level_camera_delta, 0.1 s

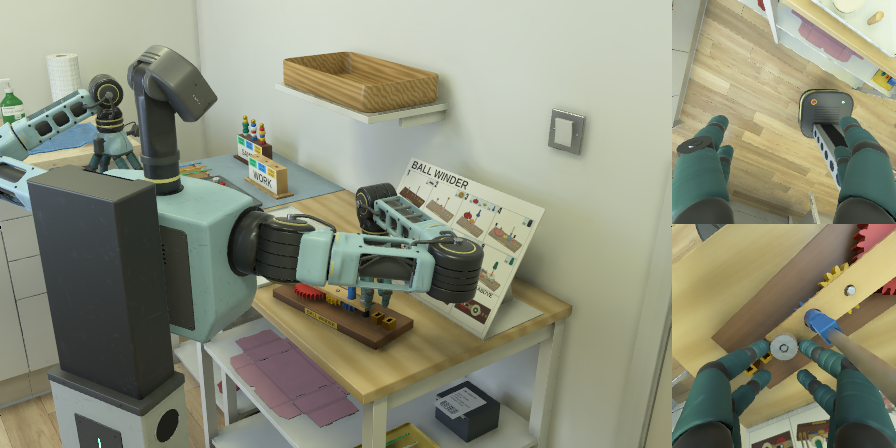R 85 748 1338, 1 100 0, -11 0 99, 29, tips 18 -23 131, 19 23 131, -19 22 131, -19 -22 131. L -504 574 1545, 0 100 0, 88 0 -47, 112, tips 19 66 131, 19 -66 131, -19 -66 131, -19 66 131. Base. Camera 1620, 0 40 92, 100 0 0

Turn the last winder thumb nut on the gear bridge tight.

R500500500500497500500t500500500i500500500m500500500r500499500 L500500500
